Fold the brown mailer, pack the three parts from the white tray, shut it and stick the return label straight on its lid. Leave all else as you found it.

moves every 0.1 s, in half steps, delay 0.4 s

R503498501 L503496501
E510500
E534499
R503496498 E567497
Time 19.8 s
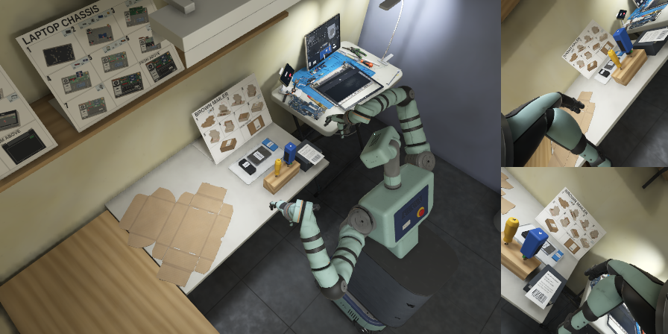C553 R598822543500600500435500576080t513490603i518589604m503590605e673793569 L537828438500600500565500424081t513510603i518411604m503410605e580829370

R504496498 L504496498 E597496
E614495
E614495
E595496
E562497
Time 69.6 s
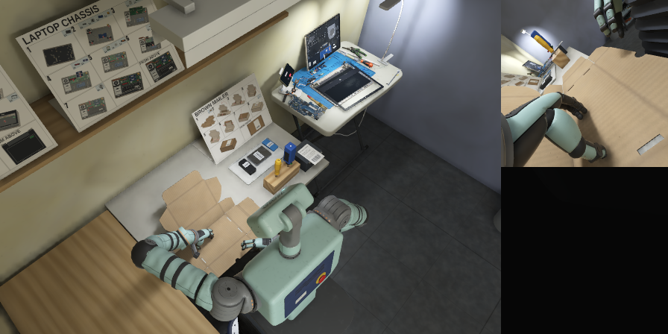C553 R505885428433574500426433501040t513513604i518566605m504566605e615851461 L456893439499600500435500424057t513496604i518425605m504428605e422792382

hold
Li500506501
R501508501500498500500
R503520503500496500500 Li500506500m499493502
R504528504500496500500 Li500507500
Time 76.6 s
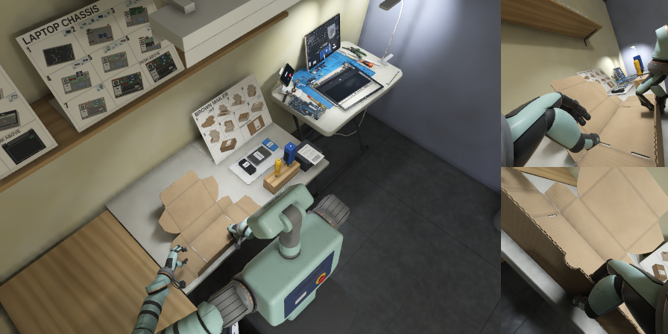C553 R490893445508599492428511569000t513528603i517536603m504538602e573868447 L437873415547571553529545415025t513479604i518442605m503442605e427819308

L434516519484474461500
L434516519484474461500
L437514518484474464500
L461508513491484478500
L487500505497494494500
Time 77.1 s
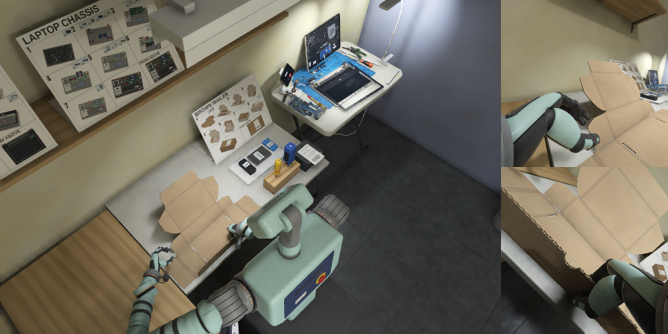C553 R490893445508599492428512569000t513528603i517536603m504538602e573868447 L419877418558556559562517423025t513479604i518442605m503442605e423819316

hold
hold
hold
hold
hold
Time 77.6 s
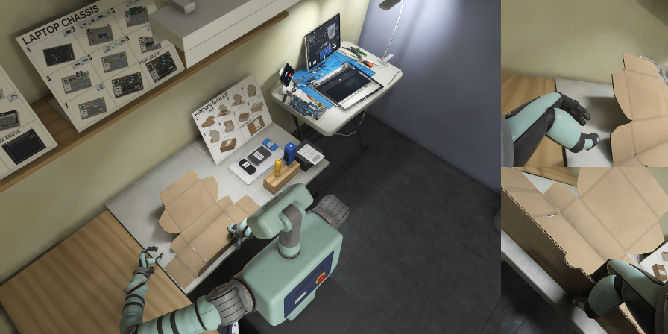C553 R490893445508599492428512569000t513527603i517536603m504537602e573868447 L410880421560550563572500431025t513479604i518442605m503442605e420817322

L504496501
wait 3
L506530529500498500500
L511558556
L520552561500498500500
L529532554
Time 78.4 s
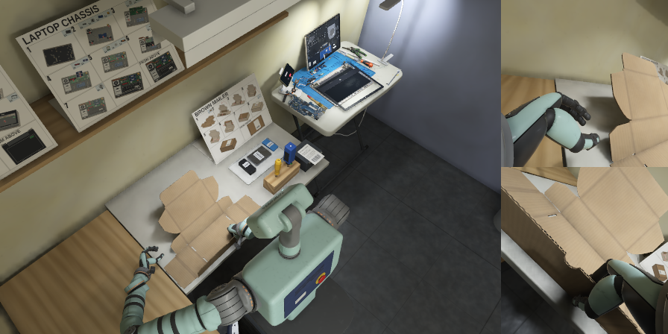C553 R490893445508599492428512569000t513527603i517536603m504537602e573868447 L410879421560550563572500431025t513479604i518442605m503442605e420817321

L539510541499498501500
L542494525497498500500
L540482504494494495500
L538478488490490488500
L533482487482484481500
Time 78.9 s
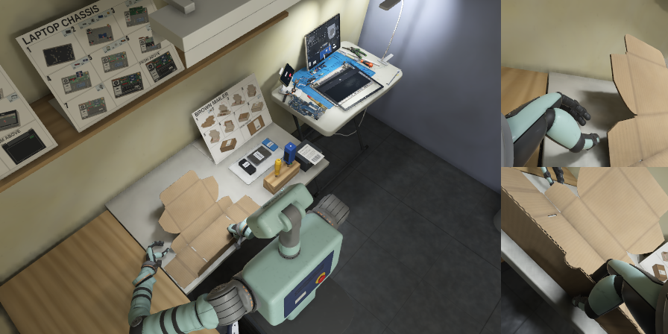C553 R490893445508599492428512569000t513527603i517536603m504537602e573868447 L415890434559550563573500432025t513479604i518442605m503442605e423829333

L529490494476482476500
L532492510478484477500
L536494522482486484500
L540494534491492492500e500512527
L541494538500500500500t502501501e507522528
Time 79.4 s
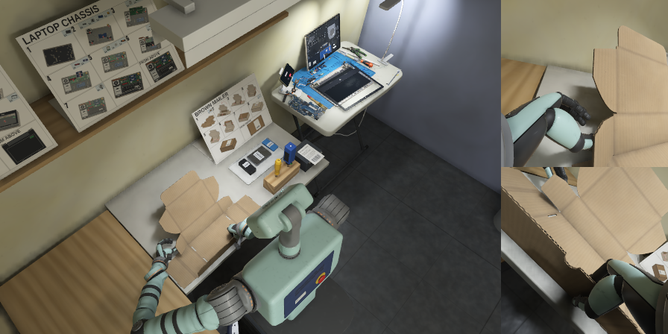C553 R490893445508599492428512569000t513527603i517536603m504537602e573868447 L425887434559550564579484440025t512479604i518442605m503442605e422826328

L542494531510510512500t502501501
L545492519519516520500t502502501
L546494509525520526500
L540494507525520526500i500502500
L524496503516512515500
